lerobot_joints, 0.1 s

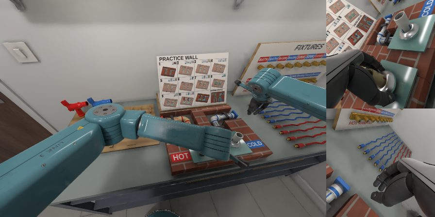R joints 87 58 -80 92 49 -101 103, 540 -447 122, 0 0 -100, 28 -96 0, 11, tips 16 34 124, 24 60 125, 7 60 125. L joints 83 -12 -93 96 39 -91 86, 383 -168 76, 0 3 -100, -94 35 1, 52, tips 15 -13 124, 24 -79 125, 6 -79 126. Torso joints 297. Base. Head 0 43. Camera 155 0 507, 73 0 -68, 0 -100 0
{"right_j1.pos": 86.9, "right_j2.pos": 57.9, "right_j3.pos": -80.0, "right_j4.pos": 92.1, "right_j5.pos": 48.5, "right_j6.pos": -101.3, "right_j7.pos": 103.3, "right_grip.pos": 12, "right_thumb_x.pos": 15.6, "right_thumb_y.pos": 34.0, "right_thumb_z.pos": 124.2, "right_index_x.pos": 24.0, "right_index_y.pos": 60.3, "right_index_z.pos": 125.4, "right_middle_x.pos": 6.7, "right_middle_y.pos": 60.5, "right_middle_z.pos": 124.9, "left_j1.pos": 83.0, "left_j2.pos": -11.8, "left_j3.pos": -92.7, "left_j4.pos": 95.7, "left_j5.pos": 39.2, "left_j6.pos": -91.2, "left_j7.pos": 85.7, "left_grip.pos": 54, "left_thumb_x.pos": 14.8, "left_thumb_y.pos": -12.5, "left_thumb_z.pos": 124.4, "left_index_x.pos": 23.7, "left_index_y.pos": -79.1, "left_index_z.pos": 125.4, "left_middle_x.pos": 6.4, "left_middle_y.pos": -79.2, "left_middle_z.pos": 125.6, "t1.pos": 296.6, "forward.pos": 0.0, "left.pos": 0.0, "turn_left.pos": 0.0, "pan.pos": -0.1, "tilt.pos": 43.0}

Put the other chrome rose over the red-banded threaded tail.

{"right_j1.pos": 86.9, "right_j2.pos": 57.9, "right_j3.pos": -80.0, "right_j4.pos": 92.0, "right_j5.pos": 48.5, "right_j6.pos": -101.3, "right_j7.pos": 103.3, "right_grip.pos": 12, "right_thumb_x.pos": 15.6, "right_thumb_y.pos": 33.8, "right_thumb_z.pos": 124.2, "right_index_x.pos": 24.3, "right_index_y.pos": 60.0, "right_index_z.pos": 125.6, "right_middle_x.pos": 6.6, "right_middle_y.pos": 59.9, "right_middle_z.pos": 124.8, "left_j1.pos": 83.0, "left_j2.pos": -11.8, "left_j3.pos": -92.6, "left_j4.pos": 95.7, "left_j5.pos": 39.2, "left_j6.pos": -91.2, "left_j7.pos": 85.7, "left_grip.pos": 55, "left_thumb_x.pos": 14.8, "left_thumb_y.pos": -11.5, "left_thumb_z.pos": 124.4, "left_index_x.pos": 23.7, "left_index_y.pos": -80.1, "left_index_z.pos": 125.4, "left_middle_x.pos": 6.4, "left_middle_y.pos": -80.2, "left_middle_z.pos": 125.6, "t1.pos": 296.6, "forward.pos": 0.0, "left.pos": -0.2, "turn_left.pos": 0.0, "pan.pos": -0.1, "tilt.pos": 43.0}
